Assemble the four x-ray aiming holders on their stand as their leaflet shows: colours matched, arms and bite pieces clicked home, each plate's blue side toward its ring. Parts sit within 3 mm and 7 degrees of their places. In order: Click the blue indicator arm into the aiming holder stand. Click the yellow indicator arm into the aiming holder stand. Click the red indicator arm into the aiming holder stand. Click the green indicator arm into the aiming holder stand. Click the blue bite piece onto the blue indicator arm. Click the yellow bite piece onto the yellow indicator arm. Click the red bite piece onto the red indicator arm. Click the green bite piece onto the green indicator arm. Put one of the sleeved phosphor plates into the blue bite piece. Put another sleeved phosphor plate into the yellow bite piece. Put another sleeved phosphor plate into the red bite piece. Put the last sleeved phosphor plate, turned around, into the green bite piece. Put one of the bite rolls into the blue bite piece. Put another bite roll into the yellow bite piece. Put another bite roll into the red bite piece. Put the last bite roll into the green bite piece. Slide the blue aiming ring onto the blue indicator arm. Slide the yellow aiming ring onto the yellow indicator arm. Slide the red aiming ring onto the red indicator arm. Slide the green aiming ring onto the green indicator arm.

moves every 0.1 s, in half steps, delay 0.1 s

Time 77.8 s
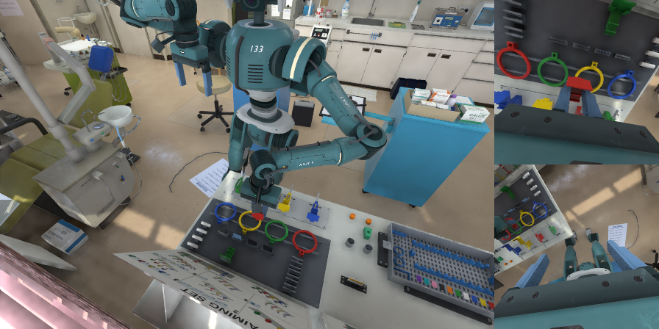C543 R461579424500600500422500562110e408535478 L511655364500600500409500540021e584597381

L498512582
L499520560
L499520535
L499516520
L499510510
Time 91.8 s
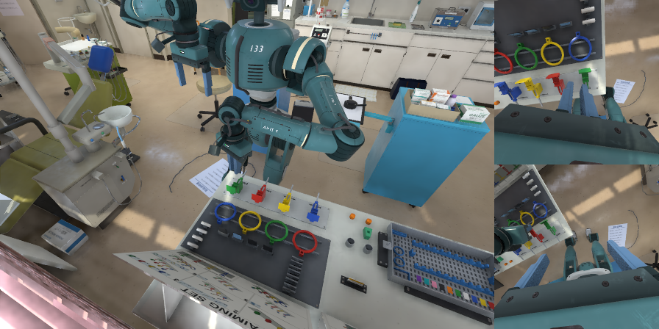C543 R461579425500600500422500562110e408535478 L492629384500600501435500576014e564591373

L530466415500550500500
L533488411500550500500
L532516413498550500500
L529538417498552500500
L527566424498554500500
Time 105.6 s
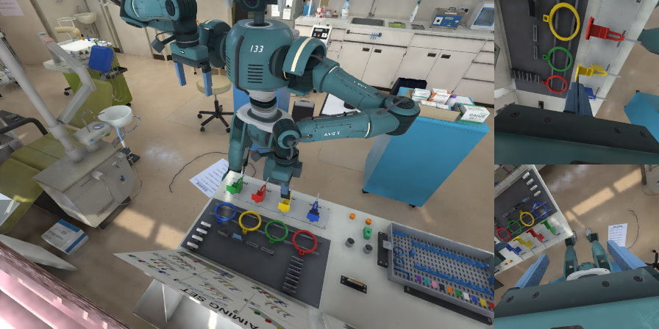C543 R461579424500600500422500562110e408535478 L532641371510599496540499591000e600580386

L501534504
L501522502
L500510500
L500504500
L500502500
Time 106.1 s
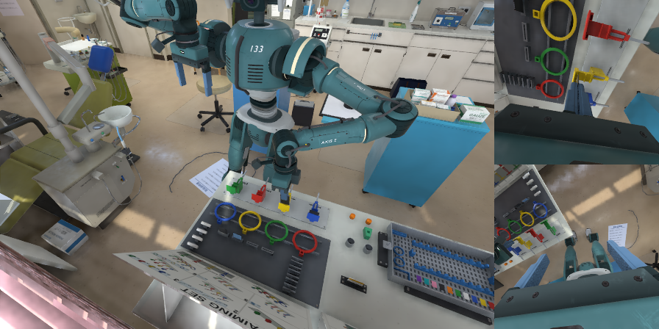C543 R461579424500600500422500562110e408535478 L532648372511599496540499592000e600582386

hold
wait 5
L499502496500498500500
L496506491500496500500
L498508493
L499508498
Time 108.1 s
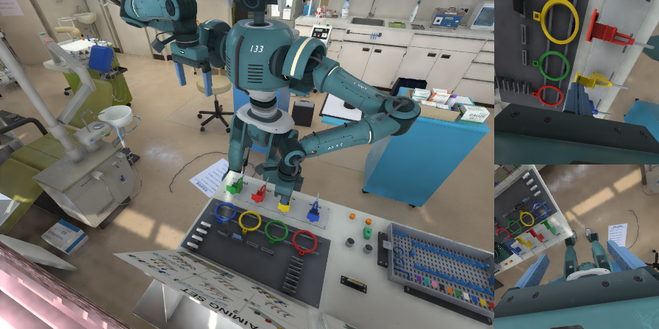C543 R461579424500600500422500562110e408535478 L532654371501600500539499592000e603581388

hold
L500502500500500500500
hold
hold
hold
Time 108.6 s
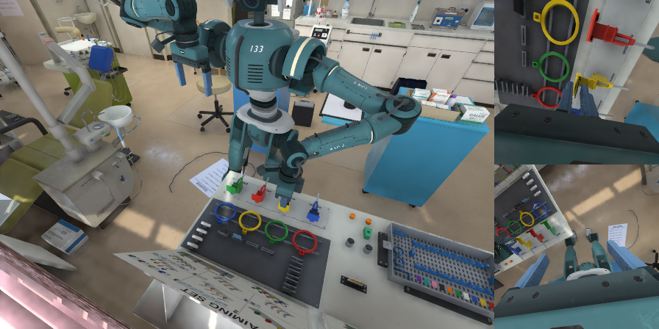C543 R461579424500600500422500562110e408535478 L532654371500600501539499592014e603581389

L498486500
L494472499
L483466494
L466468489
L444484484e456518468
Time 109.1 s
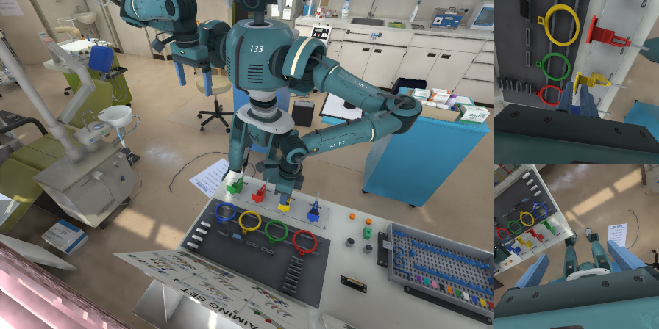C543 R461579425500600500422500562110e408535478 L531650370500600501539499592014e602580388

L427500477e436526459
L412516472e419532455
L399526466e404540457
L395534465498502500500
L397540468
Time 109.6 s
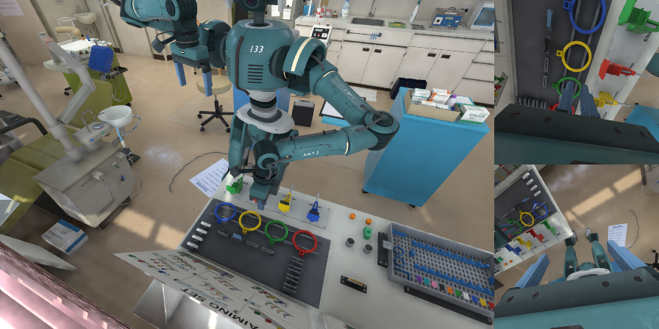C543 R461579424500600500422500562110e408535478 L510650364500600501539499592014e584588378

L401542469
L410542471
L429540478
L450532485
L472522489500502502500
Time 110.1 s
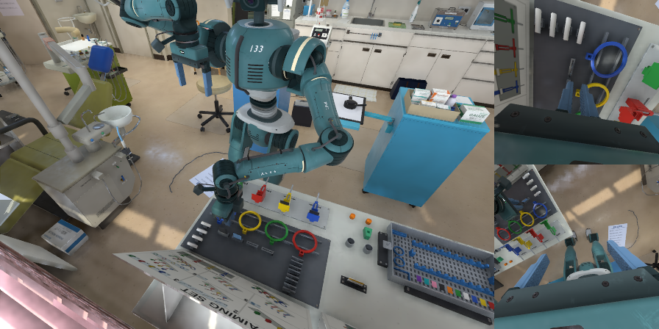C543 R461579424500600500422500562110e408535478 L486661357501600501540499592014e558597374

L485514494
L493508496
L494504499
hold
hold
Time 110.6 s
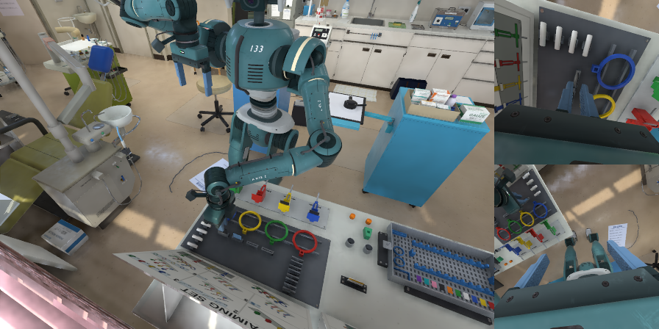C543 R461579424500600500422500562110e408535478 L481665355500600501540499592014e553599375

hold
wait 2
L500512500
L502522500
L502526500
L500522498
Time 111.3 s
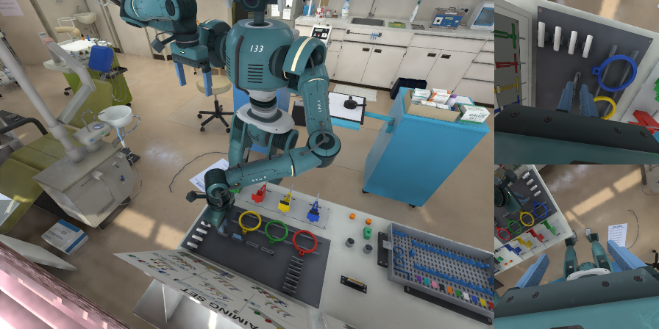C543 R461579424500600500422500562110e408535478 L481667355500600501540499592014e553600375

L498514500
hold
hold
L502500500500498500486
hold
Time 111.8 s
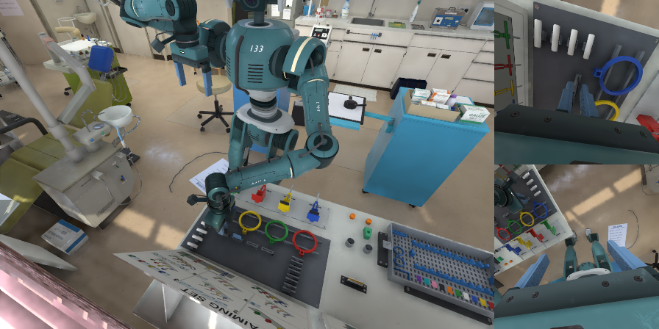C543 R461579424500600500422500562110e408535478 L481670355500600501540499592014e552601376

L500500500500500500500
hold
hold
hold
L500486500
L500470500
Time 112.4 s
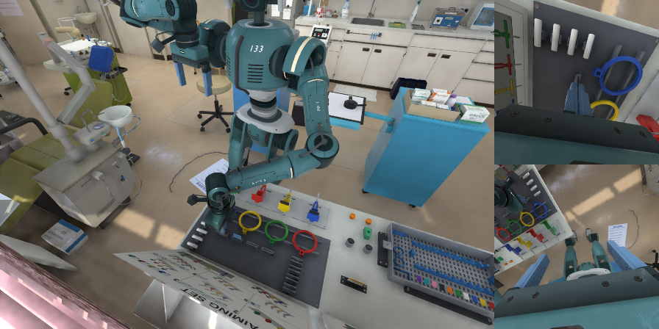C543 R461579424500600500422500562110e408535478 L481670355500600501540499592000e552601376

L502450500
L504432501499500498500e509466488
L505412503
L510398511499500496500
L518392519499500496500
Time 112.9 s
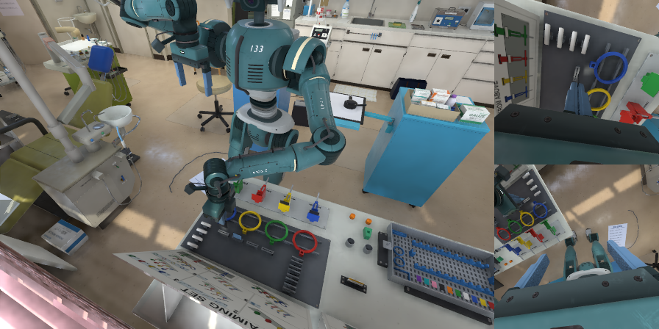C543 R461579424500600500422500562110e408535478 L482655356501600500540500592000e554594373

L525394525499500496500
L535404534499500496500
L543416544500500494500
L549436550500500494500e539470500
L553460551499500496500
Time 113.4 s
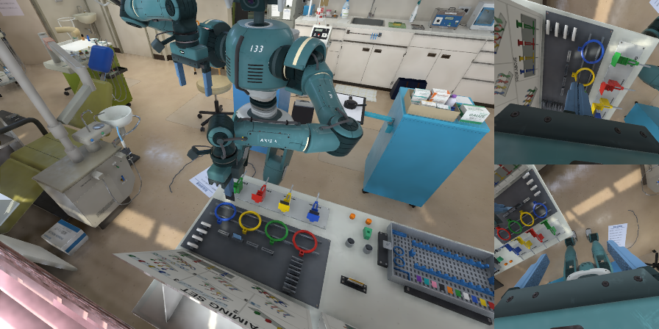C543 R461579424500600500422500562110e408535478 L490628363505600498540500592000e561585371

L555488553499500496500
L553512553501500496500
L547538549501500494500
L543560542
L533578531499500496500
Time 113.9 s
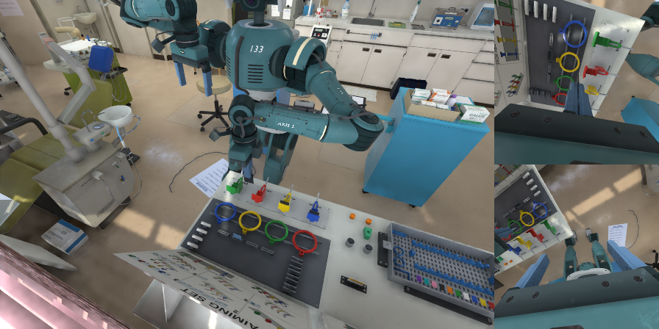C543 R461579425500600500422500562110e408535478 L504627377509600496540500592000e573583373

L523584522
L513572514500500498500
L507554506500500498500
L501534502
L501520502
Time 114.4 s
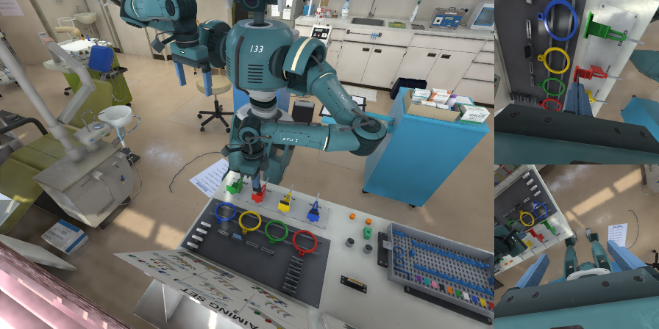C543 R461579424500600500422500562110e408535478 L510645382511599496540499592000e578589376

L500510500
L500506500
hold
hold
hold
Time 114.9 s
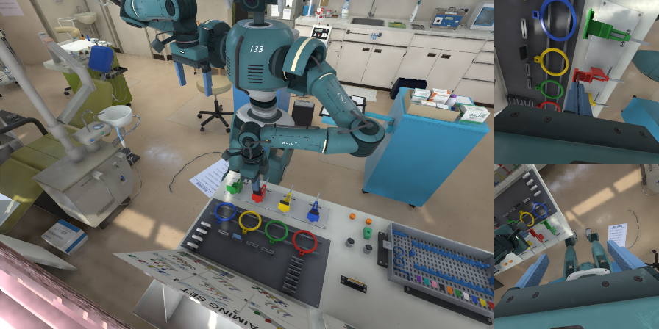C543 R461579424500600500422500562110e408535478 L510649382511599496540499592000e578590377

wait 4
L500504494500498500500
L499506489500496500500
L500508492
L500508498
L498506500
L496504501
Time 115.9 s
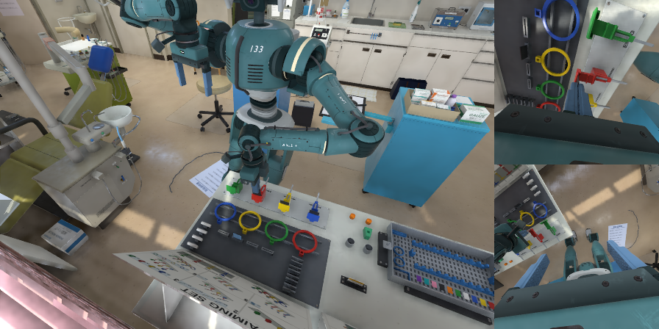C543 R461579424500600500422500562110e408535478 L510650381511599496539499592000e578591377

L498504501
L500508500500500502500
L500510498502500507500
L502512499505500514500
L504512499506500516500
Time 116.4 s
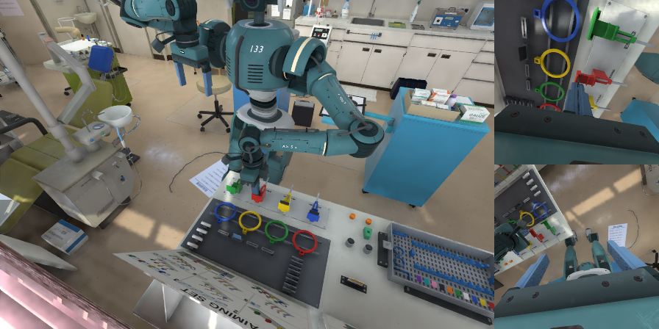C543 R461579424500600500422500562110e408535478 L509652381510599497538499592000e579591377

L502512499505500514500
L502508499502500509500
L500506498501500504514
hold
L500502500
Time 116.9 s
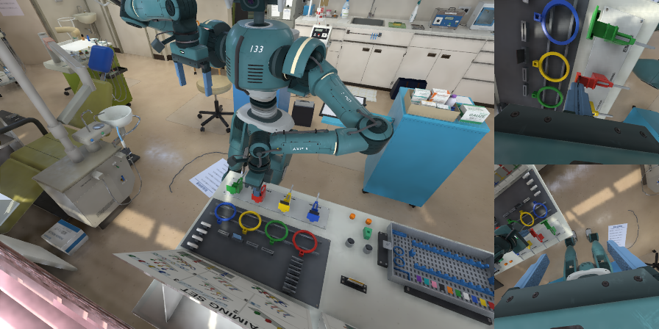C543 R461579425500600500422500562110e408535478 L510654381500600501538499592000e585591379

hold
hold
hold
hold
hold
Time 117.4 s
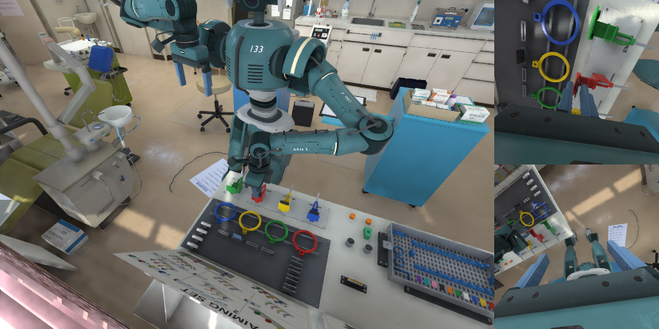C543 R461579424500600500422500562110e408535478 L510654381500600501538499592014e585591379

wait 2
L500486498500498500500
L499474498500492500500
L496468493500474500500e497486495
L493470486500454500500e493488494
L488480474500436500500e489494493
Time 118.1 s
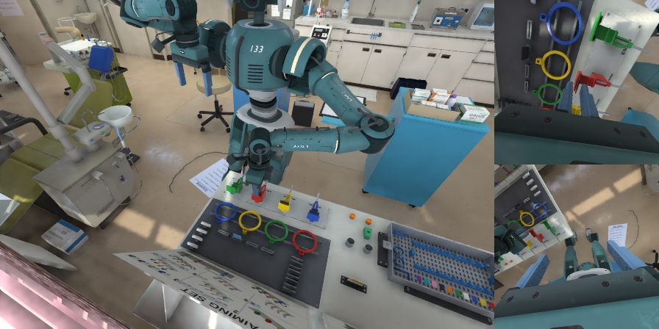C543 R461579424500600500422500562110e408535478 L510650380500600501530499595014e585589379

L483494469500424500500
L482502466500420500500
L483508469500420500500
L483510469500418500500
L485512471500418500500
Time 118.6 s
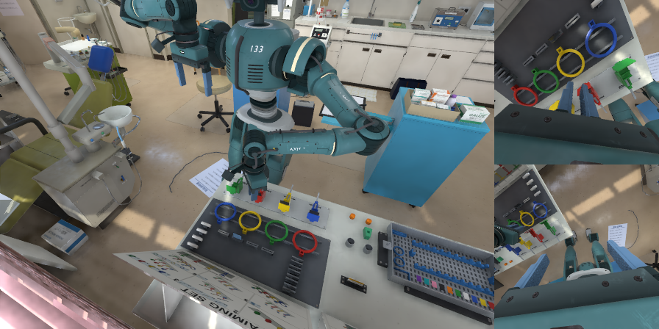C543 R461579424500600500422500562110e408535478 L506648372500600500464500593014e581590377

L486514474500418500500
L486514474500418500500
L486514474500418502500
L488516474500420500500e484510498
L488516474500418500500e482508498
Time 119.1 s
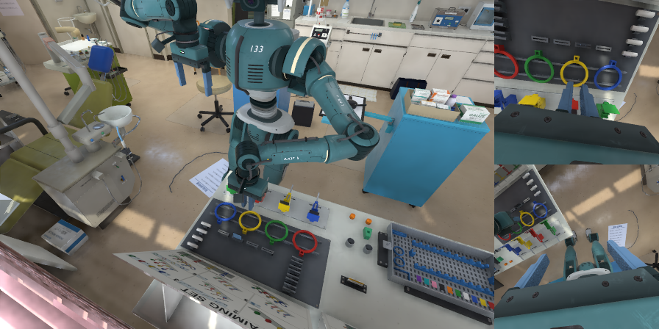C543 R461579424500600500422500562110e408535478 L501652365500600500409500542014e575594377

L486516474500418500500e482510498
L487518476500420500500e482514499
L486518476498418500500e482514499
L486518474498418501500
L486520474500418502500
